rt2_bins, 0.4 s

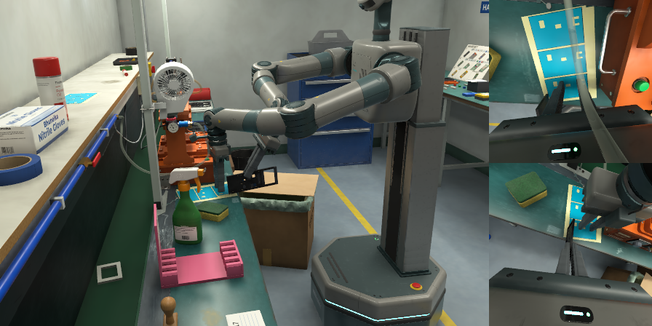R 603 196 75, 48 -7 -87, 15 -98 16, 5. L 704 149 13, 0 0 -100, 20 -98 0, 31. Base. Camera 780 1654 632, -11 -94 -33, -99 13 -3

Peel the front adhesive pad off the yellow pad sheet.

0 128 128 128 128 128 128 255 128 128 128 128 128 128 192 128 128 128
